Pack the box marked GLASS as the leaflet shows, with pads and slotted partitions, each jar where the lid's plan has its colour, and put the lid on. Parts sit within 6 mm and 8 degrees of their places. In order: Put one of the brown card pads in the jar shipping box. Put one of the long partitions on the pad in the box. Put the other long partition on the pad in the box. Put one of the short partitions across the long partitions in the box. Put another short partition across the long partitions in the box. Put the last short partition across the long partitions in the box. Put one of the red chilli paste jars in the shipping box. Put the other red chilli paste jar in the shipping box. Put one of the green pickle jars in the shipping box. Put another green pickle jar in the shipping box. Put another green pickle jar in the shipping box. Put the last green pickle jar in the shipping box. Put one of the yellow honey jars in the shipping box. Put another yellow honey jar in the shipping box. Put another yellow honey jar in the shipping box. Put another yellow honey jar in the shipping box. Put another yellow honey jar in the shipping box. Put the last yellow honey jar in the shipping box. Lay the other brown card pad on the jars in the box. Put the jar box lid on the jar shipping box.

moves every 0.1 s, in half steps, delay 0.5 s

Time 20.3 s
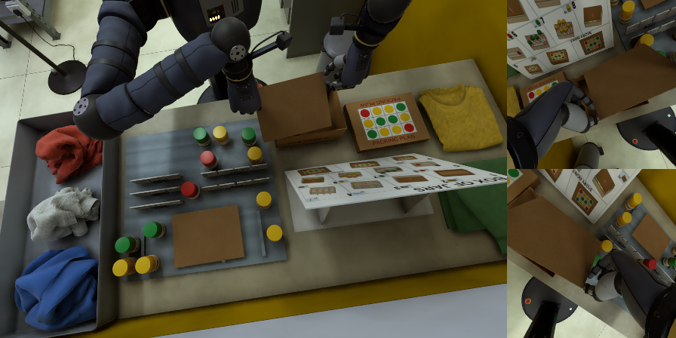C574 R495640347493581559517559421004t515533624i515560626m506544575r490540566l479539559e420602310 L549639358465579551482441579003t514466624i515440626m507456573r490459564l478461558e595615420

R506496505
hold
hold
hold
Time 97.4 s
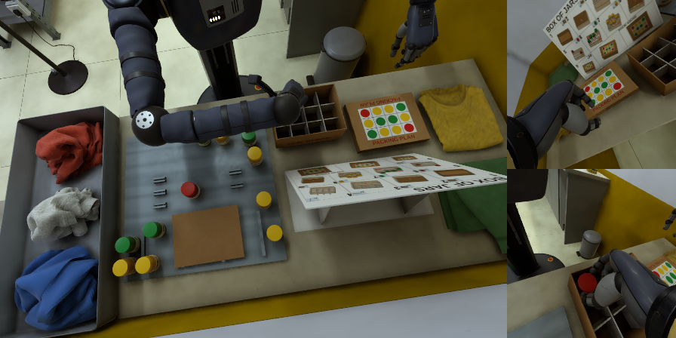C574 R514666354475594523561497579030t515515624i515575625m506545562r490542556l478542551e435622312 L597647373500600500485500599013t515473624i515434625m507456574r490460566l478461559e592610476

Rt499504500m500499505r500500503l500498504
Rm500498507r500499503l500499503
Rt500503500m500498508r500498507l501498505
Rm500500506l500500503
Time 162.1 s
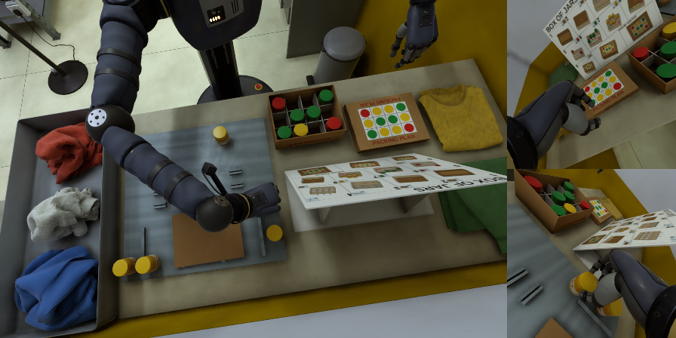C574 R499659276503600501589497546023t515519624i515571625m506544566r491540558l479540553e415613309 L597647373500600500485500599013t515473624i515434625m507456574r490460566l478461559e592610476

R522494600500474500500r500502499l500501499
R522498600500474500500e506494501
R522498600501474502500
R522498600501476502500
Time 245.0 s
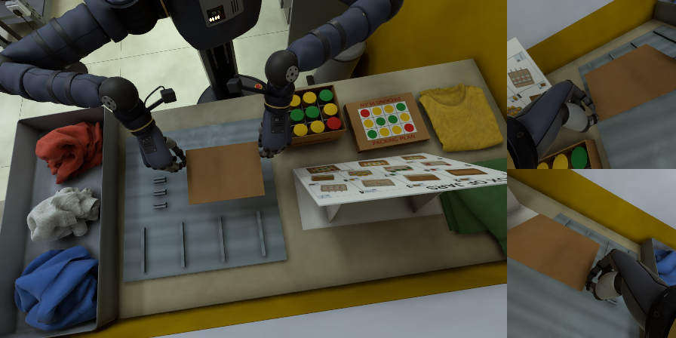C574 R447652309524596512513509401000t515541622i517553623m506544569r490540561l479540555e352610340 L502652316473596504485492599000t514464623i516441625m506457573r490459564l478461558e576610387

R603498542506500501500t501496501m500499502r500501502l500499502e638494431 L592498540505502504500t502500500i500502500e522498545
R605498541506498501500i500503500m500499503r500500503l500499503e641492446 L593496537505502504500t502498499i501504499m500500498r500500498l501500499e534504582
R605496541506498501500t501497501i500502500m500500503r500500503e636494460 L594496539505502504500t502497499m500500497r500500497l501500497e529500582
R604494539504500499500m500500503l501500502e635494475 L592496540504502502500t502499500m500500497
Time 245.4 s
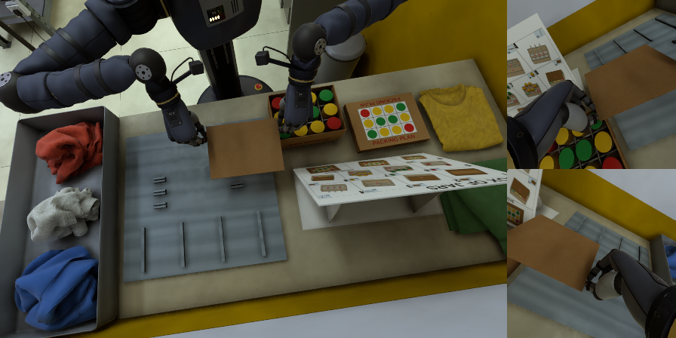C574 R464651323523596515512513402000t515540623i516555624m507544566r490541558l479541553e371610323 L519652330472596509486487598000t514464623i516441625m506457573r490459565l478461558e589610405

R598496538504500499500t501497501i500502501r500500502l501500502e620492486 L585498537506502501500i500501500m500500497r500500497
R588496533504500499500t501498501i500501501m500500502 L576498532t501499500i500502499r500499498l500499499
R569496525503500498500 L558498523504502502500i500502500m500500498l500499499
R549498517503500498500r500500501 L536498516t501500501i500501500
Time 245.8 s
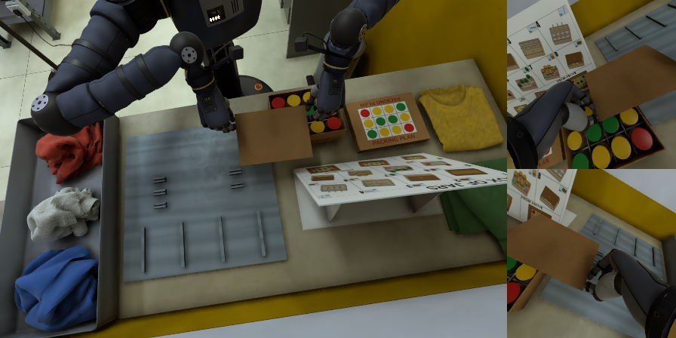C574 R483651330522596519512517402000t514537623i516557625m507543569r490541561l478540555e400608311 L537651337471595512486484598000t514463623i516442625m506457572r490459564l479461558e596610423

R526498509 L514498510t501501500m500500501
R511498505t501498500i500501500 Lt501502501i500499500r500500501l500501501
L493500500m500500502r500501502l500501502
Rl500500501 Lm500500502
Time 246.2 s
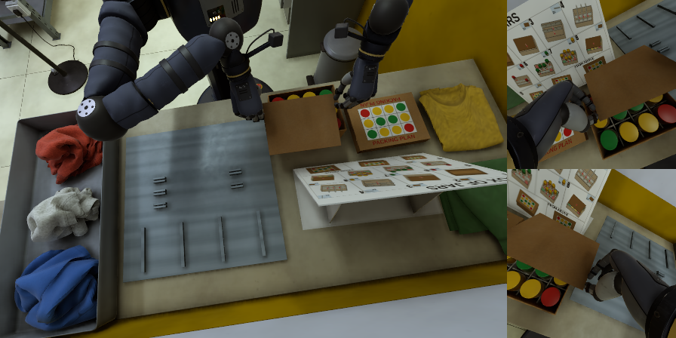C574 R502650338521595522512520403000t514536624i516559625m507544572r490541563l479540557e422607309 L556651344471594515487481597000t514463623i516443624m507456569r490459561l479460555e598610436

Rm500500501 Lr500500502l500500502
Lt502502500m500500502
Lr500500502
Li500499500
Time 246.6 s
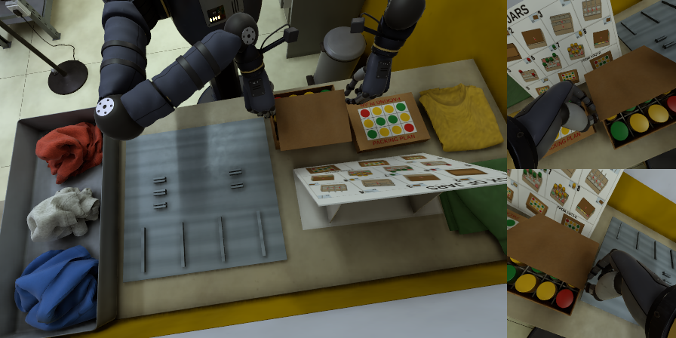C574 R506650339521595523512521403000t514536624i516559625m507544572r490541564l479540558e425607310 L560651346470594516487480597000t514464624i516442625m507456569r490459561l479460555e598611438

Ll501500501
Lt501501501i500500501
R504500502 L492500503t502497500i501504499r500500499l501500500
R502502516500498500500 L488506518t502496499i501506498m500500497r500500497l500500498
R497506534498498501500 L484512536500500503500t502498500i501503499
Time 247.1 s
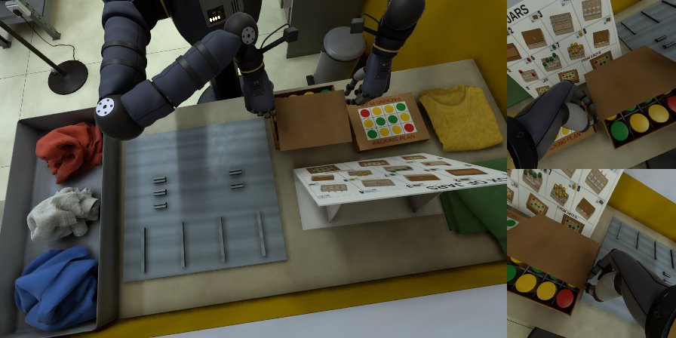C574 R506650339521595523512521403001t514535623i516559625m507544573r490541564l479540559e425607310 L561651346471594516487479597000t514464623i516441625m507456572r491460564l479460558e598611437

R495510552498496501500r500500501e531490505 L482518554498498504500t501500500i500501500m500500497r499500497l500500498
R496514560498496501500e533474506 L481520563496498505500t501502500i500499500r499499499
R496514550498496501500e533474508 L482520554t501502500i500499500m499500500
R499514533498498501500 L487520536500500503500m500500501r500500501l500500501
R503514515 L490518517t501502501m500500502r500500502
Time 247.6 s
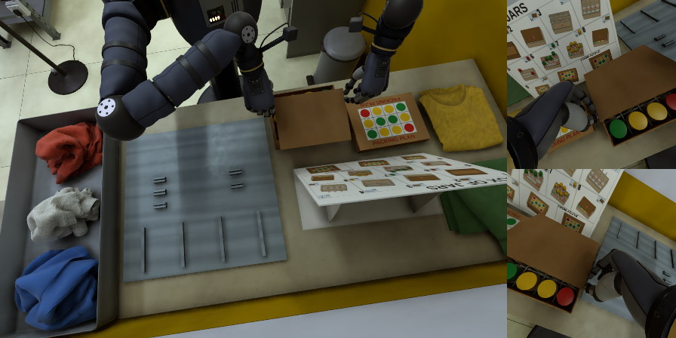C574 R505651342520595523512521403001t514535623i516559625m507544573r490541564l479540559e427607310 L560652349470594516487479597000t514462623i516444624m507456570r491460562l479460557e599611441

R508516504 L495516503t501501501
R507516500501498494500 L496510498502502499500
R506516498500498493500 L495504496499502496500
R504518495495500493500 L491506494494500495500
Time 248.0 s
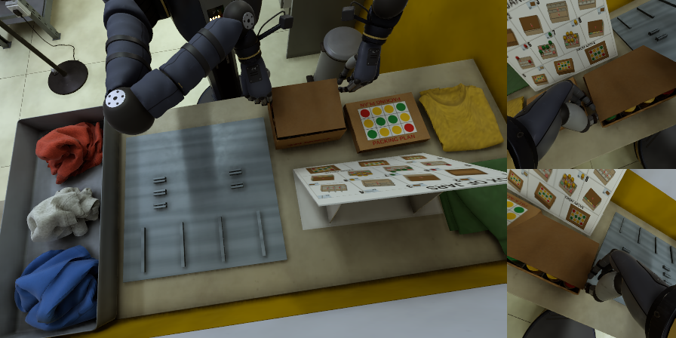C574 R503654353518596521513519403001t514535623i516559625m507544573r490541565l479540559e433604311 L558657361468594513485481597000t514463623i516442625m506456569r490459562l479460556e598612453

R503518493491500494500 L491512494489500495500t502502500i500499500m500500501l501500501
R504516495488500494500 L492514496488502496500r500500501
R505512497489500495500 L492514496489502498500
R504508499493498497500
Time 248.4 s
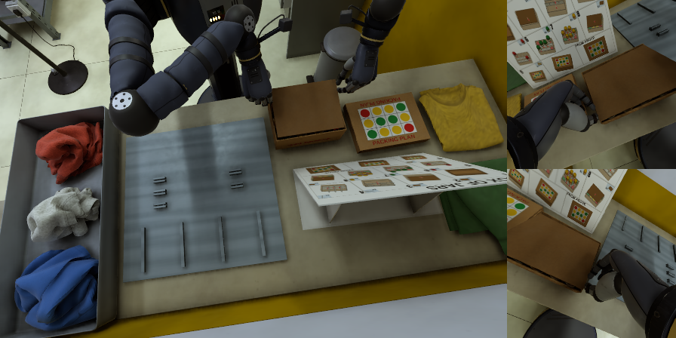C574 R504658352521596521514518403001t514535623i516559625m507544573r490541565l479540559e433606311 L558659360471595513485482597000t514463624i516442625m507456571r490459563l478460557e598613453

Lt502497499i501503499m500500499r500500499l500500499
Lt502493498i501506498m500500497r500500497l500500498
Ri500501500 Lt502493498i501507498
Rr500500499 Lt502492498i501507498m500500497r500500497l501499498
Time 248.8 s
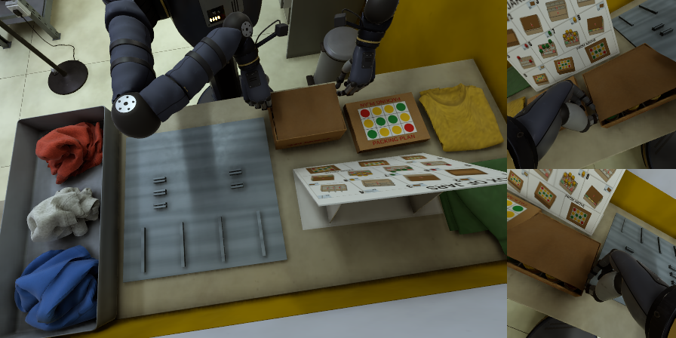C574 R504661351523596514515511402001t514535624i516558625m507544573r490541565l479540559e434608311 L558662359473596506484490598000t514464623i516442624m507456571r490459564l479460558e598614455

Rt501500500i500501500m500500499 Lt502495499i501505499m500500497r500500497l501499498
Rt501502500i500499500l500500499 Lt501498500i500502500m500500497l500499498
Rt502504499i501497499m500500497r500500498l500500498 Lt501501500i500500501m500500497r500499497l500500498
R503498498t502505499 L494500499t501502500i500499500l500500498
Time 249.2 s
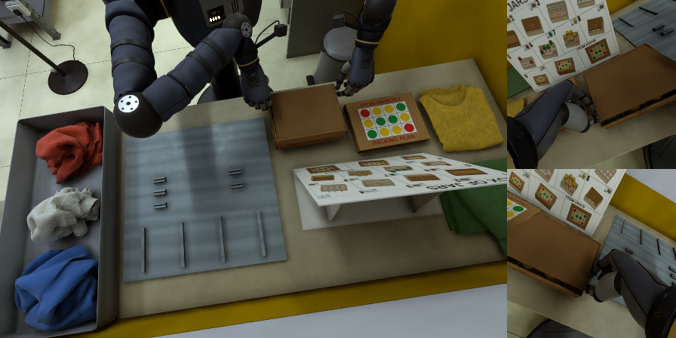C574 R504662351523596514515510402001t514535624i516558625m507544573r490541565l479540559e434608311 L558662359473596506484490598000t514460622i517446623m507456569r490459561l479460556e598614455

R496498498t501501500i500501500m500500499 L501500502t501504501i500497500m500500501r500500501l501500500
R488498496t501495501i499506501m499500502r500500502l500500501 L510498503t501509502i499492501m500502504l500500503
R483498497t500490501i498510501m499499503l500499502 L515498504t500512502i498489502m499500507r500501507l500501504
R483498497t500491501i499509501m500500503 L517498503i499491501m499499505l500501502
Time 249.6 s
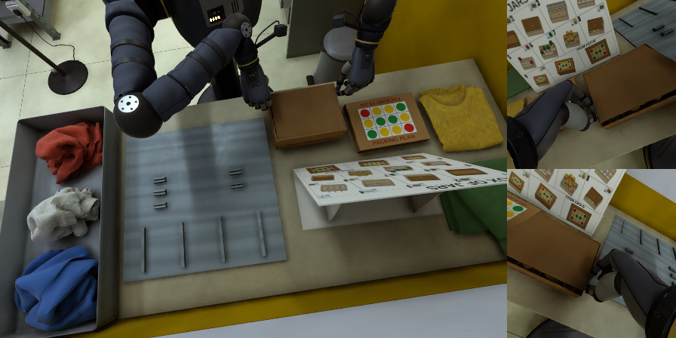C574 R504662351523596514515510402000t514535624i516557625m507544572r490541564l479540558e434608311 L558662359473596506484490598000t514459622i516446624m507456566r490459559l479459553e598614455

R489498498m500500502r500500502 L511498502m500499504l501502503
Rl500500501 Li500498500m500500502r500500502l501501503
Lm500500502r500500502
hold
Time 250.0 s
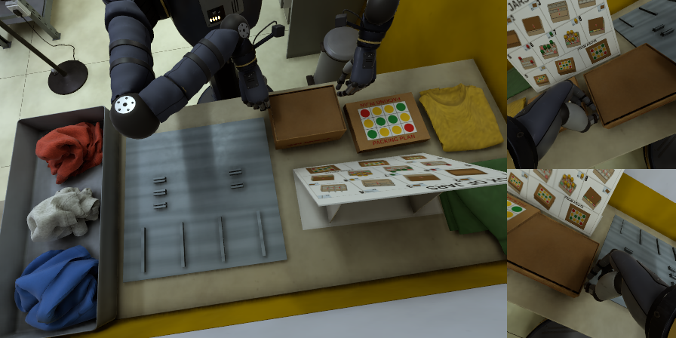C574 R501661350524596514515510402007t515531624i515563625m506543573r490541565l478539558e431608310 L561661359473596506485490598007t515469624i515437625m506457570r490459562l478460556e598614456

Lm500500501
hold
Ll500500501
hold
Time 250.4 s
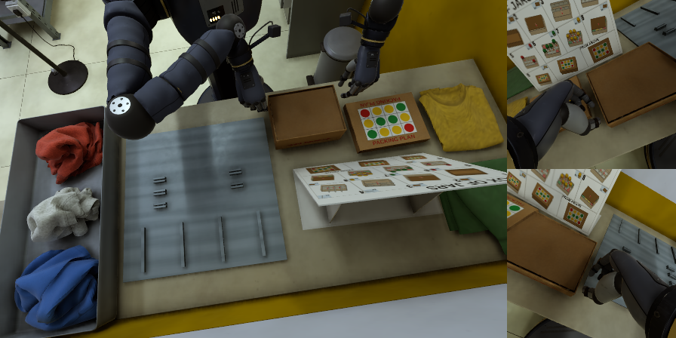C574 R500661350524596514515510402013t515527624i515566625m506544574r490541566l478539559e430608310 L562661360473596506485490598013t515473624i515434626m506456574r490460566l479461559e598614457

R500496500t500496500i500504500 L500498500t500504500i500496500
R503480500t500488500i500512500 L509484499t500512500i500488500
R512462496t500480500i499520500 L524472495497500500500t500518500i499483500
R541464488493490500500t500475500i499525500e518468504 L552480490t500514500
R572476481486480500500t500474499i500525499 L579494483497500500500i500492500
R593488476483474500500t501481499i501518499 L597500480496500501500
R601496473483472500500t501489499 L601500480496500501500
R602500471480472499500t500496499e550490516 L599500481496498498500e503496490
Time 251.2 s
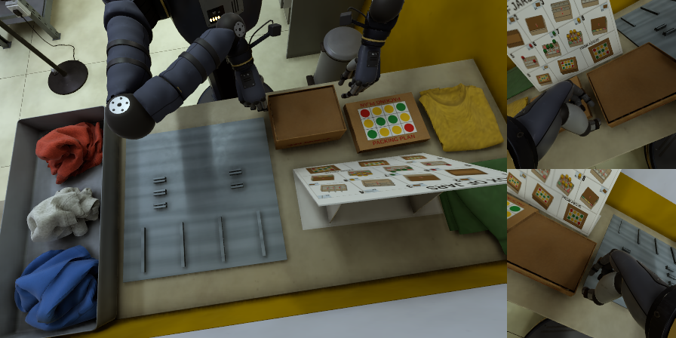C574 R501658350524596514515510402023t515521625i515573625m506544574r490541566l478539559e431606310 L563659359473596506485490598023t515479625i515427626m506456574r490460566l479461560e598613458

R602500471479472498500e549490517 L597500480496498498500
R602500471480472497500e548494520 L598498479496500498500
R602500471482472498500 L601500480496500498500
R602500471482472498500 L601500480494498499500
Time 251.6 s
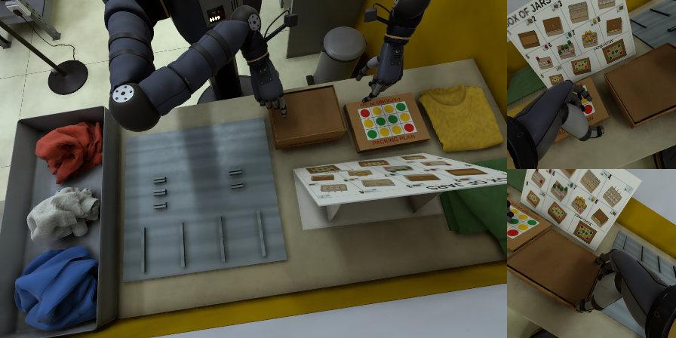C574 R517654345521597508530501405066t515492624i515602625m506544574r490541566l478539559e440602313 L581657355473596503485493599039t515490624i515416626m506456574r490460566l479461560e598613457

R602500471482472498500 L598502479494498499500
R602500471482472498500 L597510480496500498500
R602502471480472497500e551536527 L590522482496500498500
R601508473480472497500e549564527 L564546486
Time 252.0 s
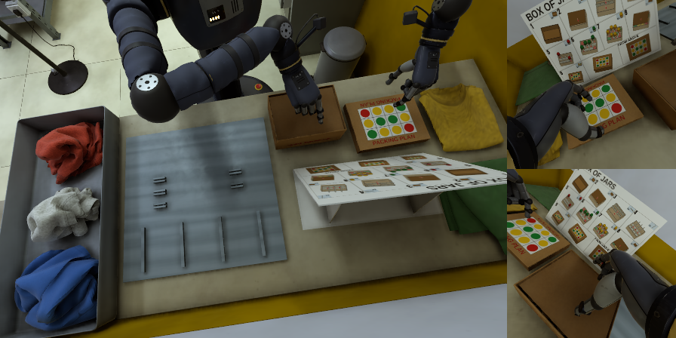C574 R539654339521598498549488414069t515490623i516604624m506544574r490541566l478539559e451600317 L602657351473596500485495599040t515491624i515416626m506456574r490460566l479461560e598614452

R590520475482474498500 L534564493
R565544481486482498500e531564527 L513558498
R539562489493490497500e523576523 L503540500
R517560496e512570516 L498520501
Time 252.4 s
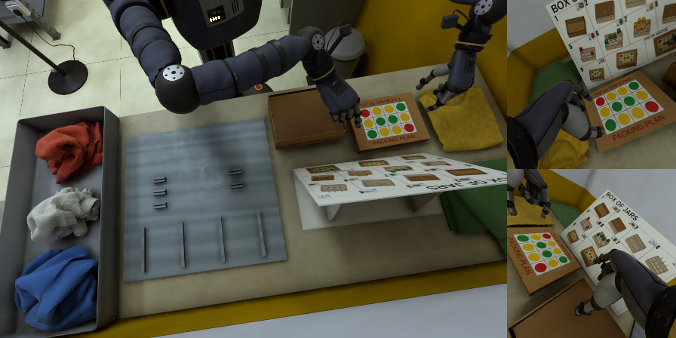C574 R565653331522597488568476431069t515490623i516604624m506544574r490541566l478539560e462604323 L626660346473596497485499599040t515491624i515416626m506456574r490460566l479461560e598616440

R503542498
R498524501499500498500 L500500500499500498500
L500498500
R500502500
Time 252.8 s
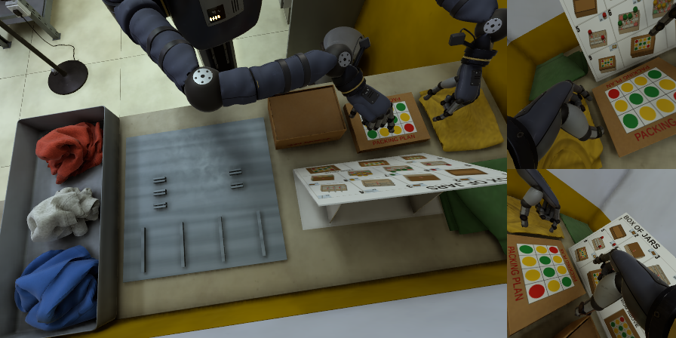C574 R579660327524595482577470443069t515490623i516604624m506544574r490541566l478539560e470618329 L631671345474596496484500599040t515491624i515416626m506456574r490460566l479461560e598621436

hold
hold
hold
hold
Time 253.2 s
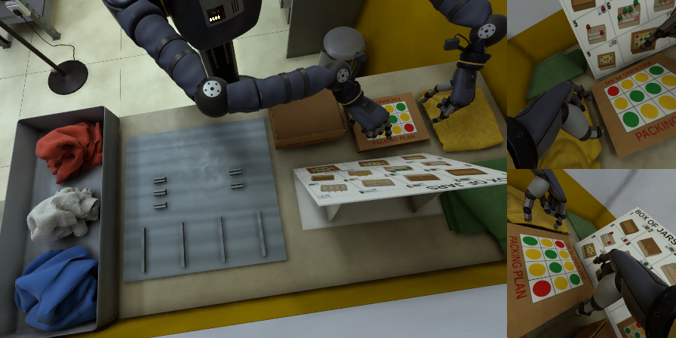C574 R580668327525595482577469444069t515490623i516604624m506544574r490541566l478539560e470623330 L631672345474597496484500599040t515491624i515416626m506456574r490460566l479461560e597621436

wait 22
R500502500 L500502500
R500514500 L500516500
R501528502 L499528498
R500534500 L499532498
R500530500 L500528500502498499500
R504516502 L496518501
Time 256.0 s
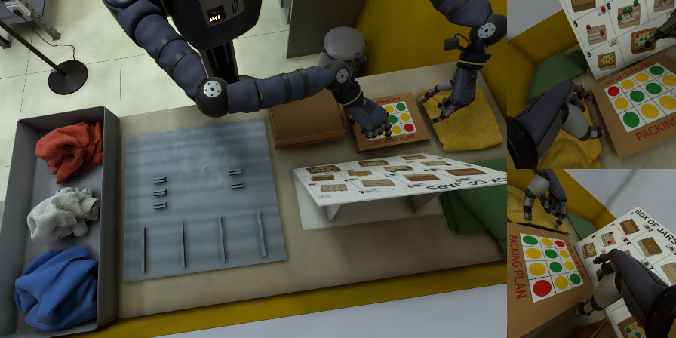C574 R580668327525595482577469444069t515490623i516604624m506544574r490541566l478539560e470623330 L631672345474597496484500599040t515491624i515416626m506456574r490460566l479461560e598621436

R507506503 L489508498500500500500
R510502503 L489502498
R510500503 L490500497
R507500503t502501501 L492500499
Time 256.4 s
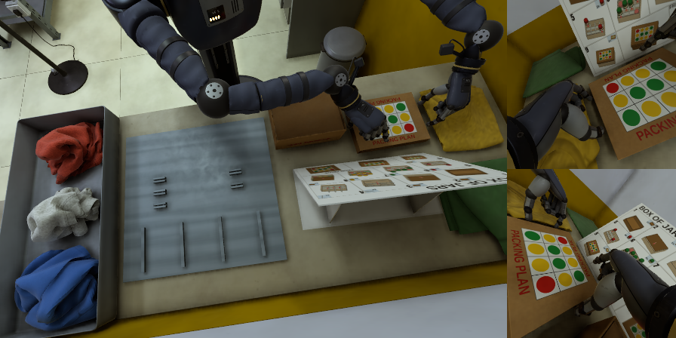C574 R580674327525595482577469444069t515490623i516604624m506544574r490541566l478539560e470627331 L631678345474597496484500599040t515491624i515416626m506456574r490460566l479461560e597623435

Lt502500500
Rt505504502 Lt503500500
Rt506506502 Li501501500
Rt507507503 Lt504501500
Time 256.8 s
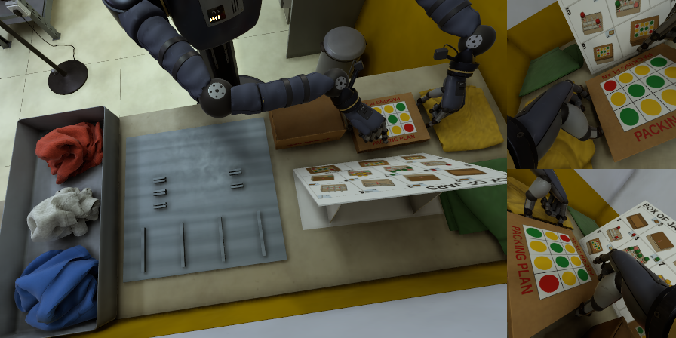C574 R582675327525595482577469444071t512488622i516604624m506544574r490541566l478539560e472628333 L629680344475597496484500599040t514491624i515415626m506456574r490460566l479461560e597624436

R503500500t507507503
Rt507508503
Lt504500500
R503498500t508510503 L496498498t505500500i501500499
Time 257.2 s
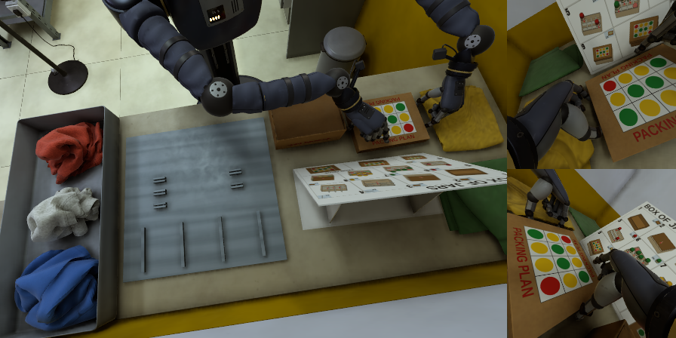C574 R582675327524595482577470444073t512486622i516604624m506544574r490541566l478539560e472628333 L629680344475597496483500599040t513491624i514416626m506456574r490460566l479461560e597624437

R503486500 L496486498
R502468503t508509503 L493468497i502500500
R502446503 L493446497t506500501e505474504
R501428502499500498500t507509503e501458492 L493428497e505466507
R501412502e504448492 L490412497
R496402501t508509503e495448489 L485406496
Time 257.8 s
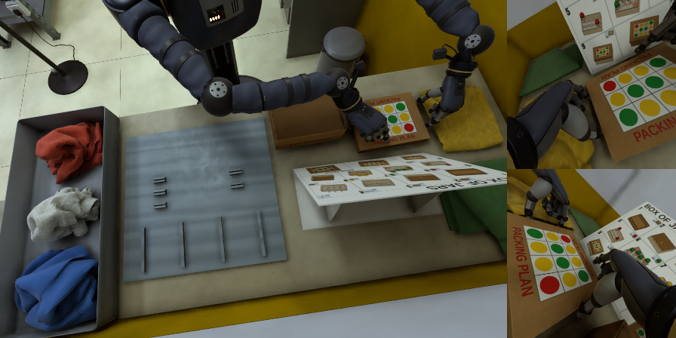C574 R582675327524595482577470444071t514488623i516604624m506544574r490541566l478539560e472627333 L629679345475597496483500599040t514491624i514416625m506456574r490460566l479461560e597623437

R470416499e474458474 L458416493
R439438494502502499500t509509503e447470457 L427438488t506500500
R414464490e428484448 L404466482
R405486487e422496450 L393486481t506499500
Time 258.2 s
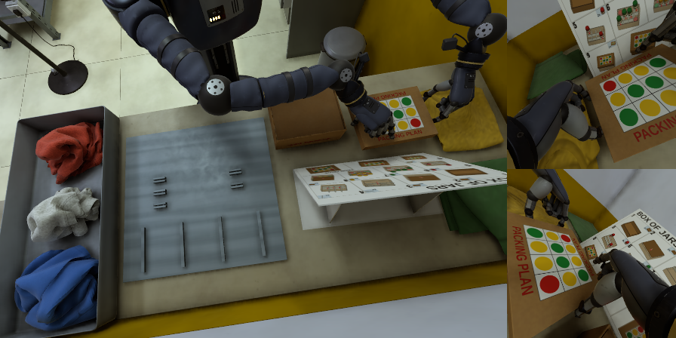C574 R582663327525595482578469445070t514489623i516604624m506544574r490541566l478539560e472619331 L629667345475597496483500599040t514491625i515416625m506456574r490460566l479461560e598617438

R402498486t509509503e419500455 L391498482500502503500
R401500489e415500460 L391502482t507499500
R401498489t509510503 L390498483
R400498487t509510503 L388498484501502502500
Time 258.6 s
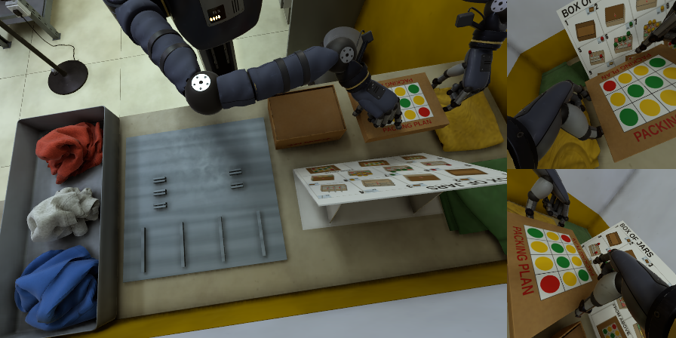C574 R573648326525595482578469445070t514489623i516604624m506544574r490541566l478539560e461613322 L620652343475597496483500599040t514491625i515416625m506456574r490460566l479461560e599612442

R400498487502504499500 L390498483i501501501
R403498488e407498483 L390500483t507499500
R411498489t510509503e414492490 L398500484
R421498492 L409498486t508499500
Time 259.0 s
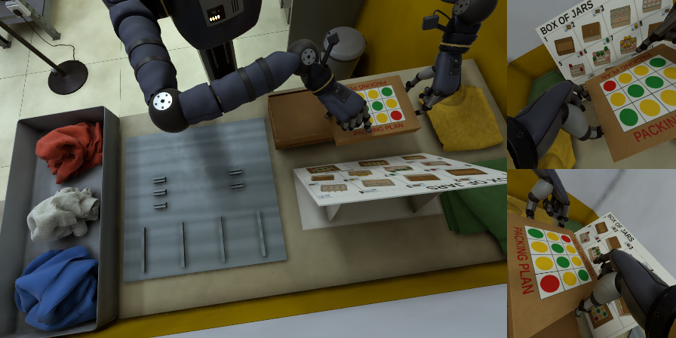C574 R548647323525595482578469445070t514489623i516604624m506544574r490541566l478539560e442613313 L596651339475597496484500599040t514491624i515416625m506456574r490460566l479461560e599612445

R442500495 L429500489t503496500i501503500r500500499l500500499
R462498495500502500500 L450500492t502491500i501508500m500500498r500500497l500499498
R483498500 L469500495t502486499i501513499m500500497l501500497e500492490
Lt503488499i502511499m500500497r500500497l501499497
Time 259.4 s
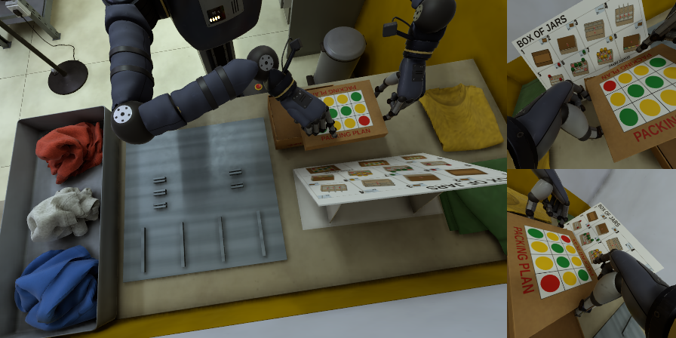C574 R529647320525595482577469444069t514490623i516604624m506544574r490541566l478539560e421613309 L577651337475597497484499599040t514491624i515416626m506456574r490460566l479461560e599612441

Lt503494500i502506499m500500497r500500497
Lt503501501i502501500m500500497r500500497l500500498
Rt508510503 Lt502504501i501499500m500500497r500500497l500500498
Li501498500m500500497r500499498l500499498
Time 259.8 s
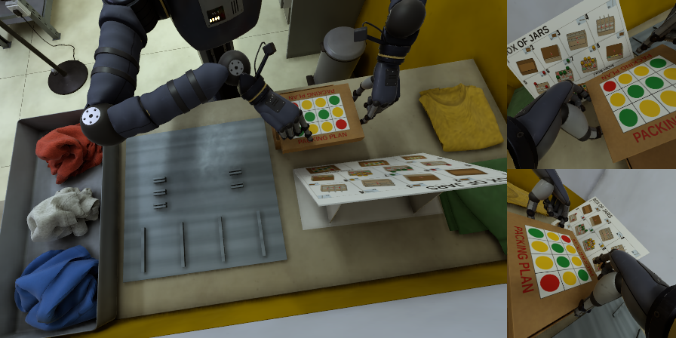C574 R517647319525595482577469444069t516489624i516604624m506544574r490541566l478539560e411613309 L564651335475597497484499599034t512487624i514419626m506456572r490460564l479461558e598611437

Lt503505500i501497500m500500499l500499499
Rt507511503 Lt503505500m500500501r500499501l500500501
Lt503506500i502497500m500500503r500500502l500501502
Lr500500503l500501503
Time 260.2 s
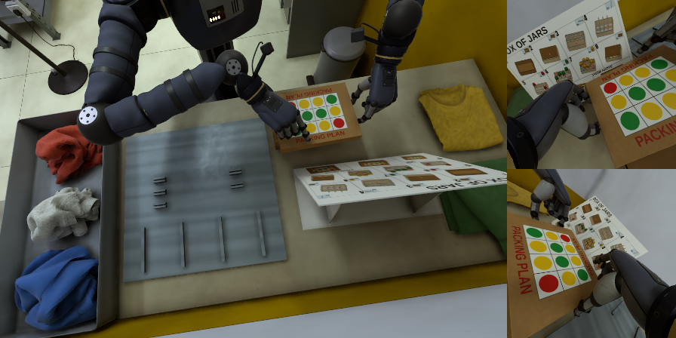C574 R517647319524595482577470444070t516489623i516604624m506544574r490541566l478539560e411613309 L564651335475597496484499599029t512483624i514422625m506456568r490460560l479460555e598611437

R502500503t507510502 L492502503i501497501m500500503
R501504519500502500500 L490510517498504501500r500500502
R499510537497504502500 L488518535495504503500m500500502l501500501
R499514554494504502500t506508502 L487524551495502506500i502500500
R500516562494504502500 L488528555495502506500t503503501r499501501
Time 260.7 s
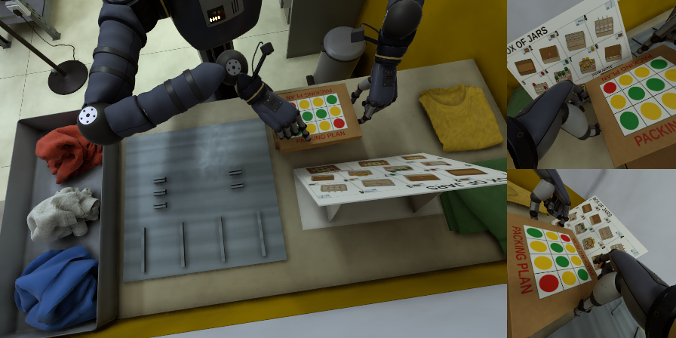C574 R517647319524595482577470444069t516490624i516604624m506544574r490541566l478539560e411613309 L564651335475597496484499599034t512486624i514419625m506456570r491459562l478461556e598611437

R499518547497502502500 L487528541496504505500l500500501
R499518526498502501500e524506503 L489524525
R499516508e511504502 L489518508m500500501
R498514501e504506502 L490514500
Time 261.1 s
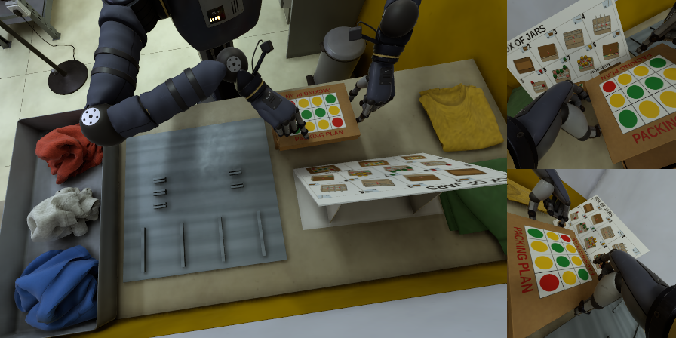C574 R516649324523595480577470444068t516491624i516604624m506544574r490541566l478539560e415614309 L564654339474596495485501599035t512487624i513417626m506456572r491459564l479461557e599612445

R499508496 L488510494
R498504494 L489504491
R497510492505502497500 L490502493504500499500
R498518494510502493500 L489504495509500496500
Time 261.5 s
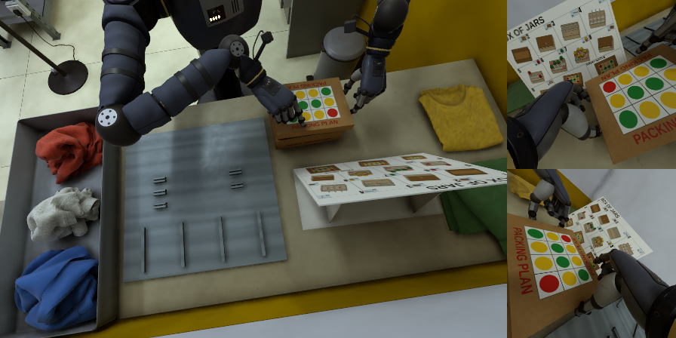C574 R515653332521595478577470444069t515489623i516604624m506544574r490541566l478539560e419616309 L562660347471596493486503599036t512488625i513417625m506456572r490460564l479461558e598614451

R501522494510502493500 L490512497508502494500
R502524499t506509502 L492518499
R504524502 L493524500503502500500
R504522502t506508502 L493524500
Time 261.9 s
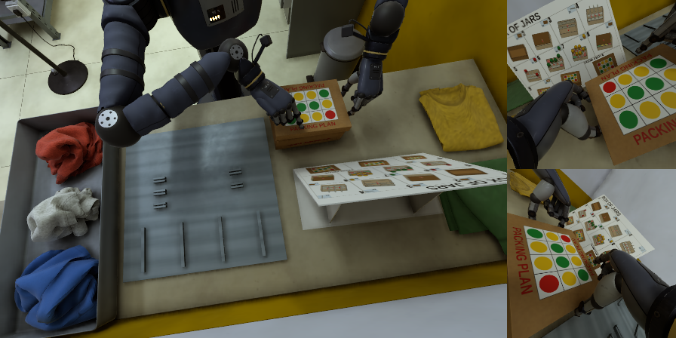C574 R515655331521595478577470444069t515490624i516604624m506544574r490541566l478539560e417617309 L562661346471596494486502599036t511489625i513419625m506456573r490460564l479461558e598614449

R503512500 L493516500
Rt506507502
Rt506507501
Rt506506501
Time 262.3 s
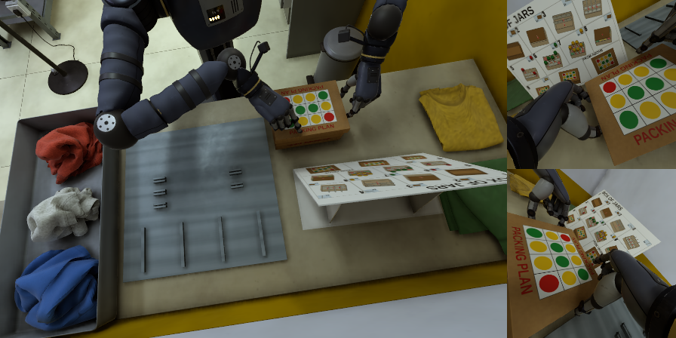C574 R514660331523596483576471442068t515491624i516604624m506544574r490541566l478539560e415622310 L562664346474597498486498599036t512489625i513418625m506456573r490460564l479461558e598615447

R503500500t506505501
Rt506504501
Rt506503501
hold
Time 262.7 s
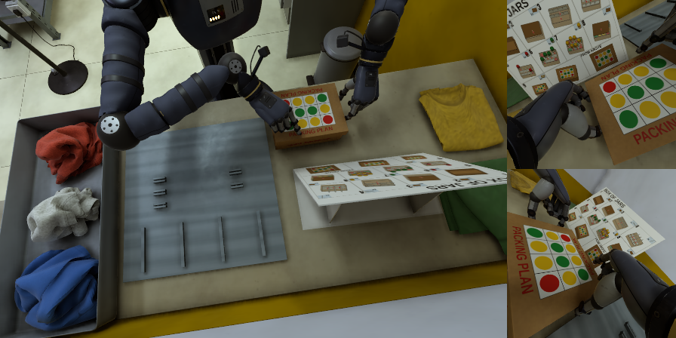C574 R514662331523596483576471442069t515490624i516604624m506544574r490541566l478539560e415623310 L562666346474597499486497599036t512488625i513418625m506456573r490460564l479461558e598615447

Rt505504501
hold
hold
hold
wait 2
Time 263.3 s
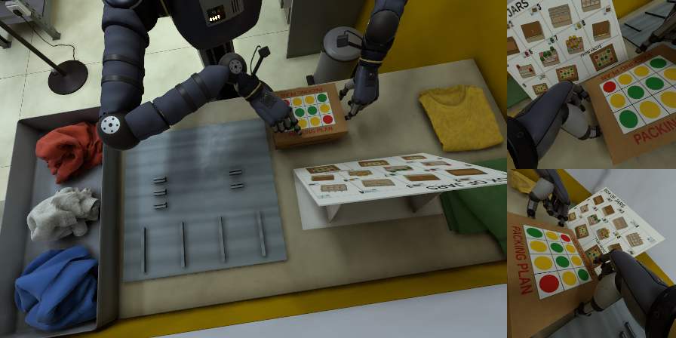C574 R514662331523596483576471442069t515489623i516604624m506544574r490541566l478539560e415623310 L562666346474597499486497599036t512488625i513418625m506456573r490460564l479461558e598615447

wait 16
R490496500t504506502i499498501 L506500501
R479494498t505502500i500502499 L517496503t503504500i501497501r500500501
R476482497e473484497 L521484502t502510500i501490501m500500501l500500501
R480466497t498496499e480474497 L520466503t501515500i500486500
R481444501t496496500e482462496 L516446506t500513499i500487499r500500501
R479430505500500500500t496496500e483454497 L514430510t500508499
R475428510e484454499 L512428514
R474438511e483462500 L509436516t500501500
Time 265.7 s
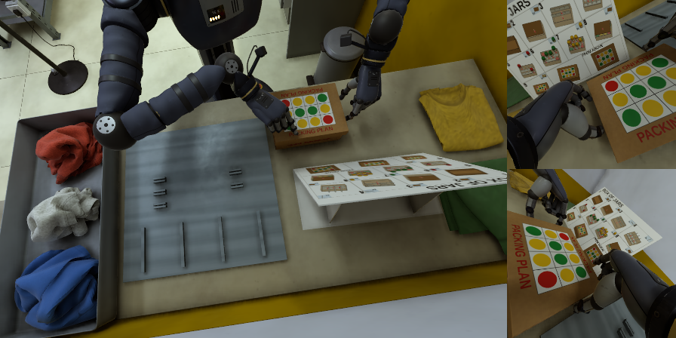C574 R511661330524596483576471442065t520493624i515601625m506544574r490541566l478539560e411622310 L564665347474597499486497599042t515492625i515414626m506456573r490460565l479461559e598615448

R479454508e484470502 L508452514e500488507
R486468505 L506468508e496488508
R492484503 L503486505
hold
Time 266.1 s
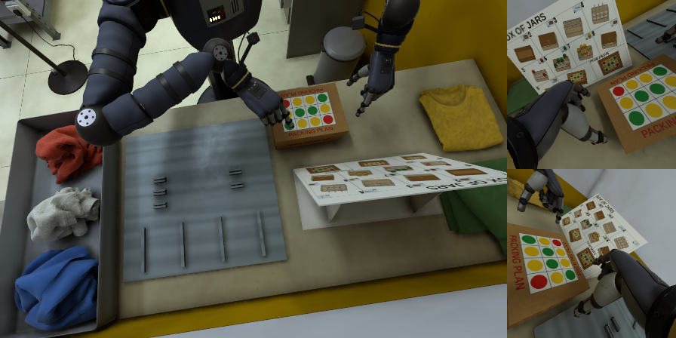C574 R506645332524595483576470442070t516487623i516601625m506544574r490541566l478539560e407613310 L568650349474597499486498599062t515505624i515401625m506456574r490460566l478461559e598611451

hold
hold
hold
hold
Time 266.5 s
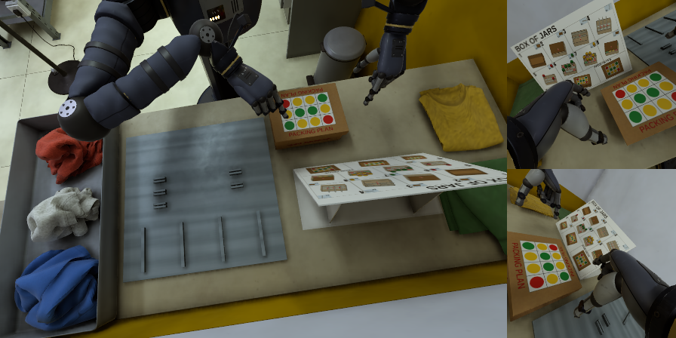C574 R503640333524596483576471442070t515487623i516601625m506544574r490541566l478539560e405608310 L569644351474597499486498599062t515506624i515401625m506456574r490460566l478461559e598609453

hold
hold
hold
hold
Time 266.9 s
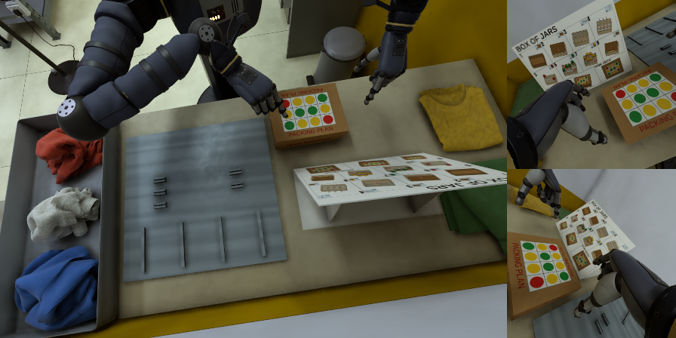C574 R503640333524596483576471442070t515487623i516601625m506544574r490541566l478539560e405608310 L569644351474597499486497599062t515505624i515401625m506456574r490460566l478461559e598609453

hold
hold
hold
